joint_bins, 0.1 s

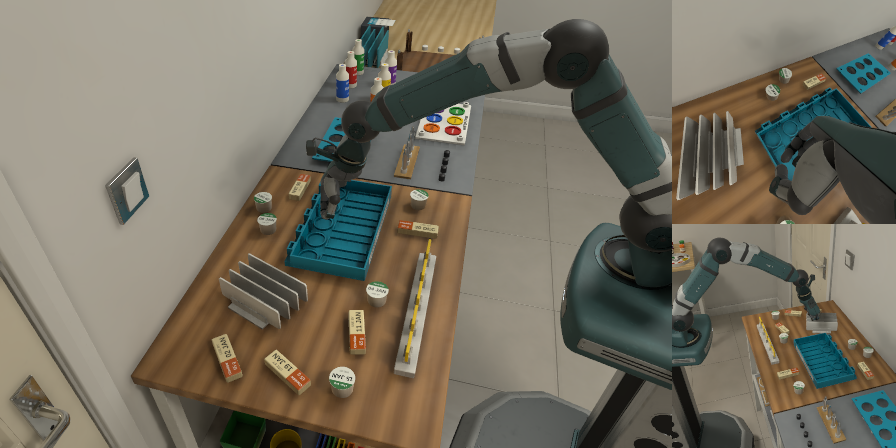R joints -12 32 91 42 70, 631 156 169, -11 55 -83, 56 -65 -51, 0, tips 18 36 106, 18 58 108, 6 43 74. Torso joints 667. Base. Camera 208 856 866, 37 -66 -65, -87 -49 -1

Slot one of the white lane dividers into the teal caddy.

128 126 130 127 128 0 128 128 128 128 128 128 128 128 128 128 144 128 128
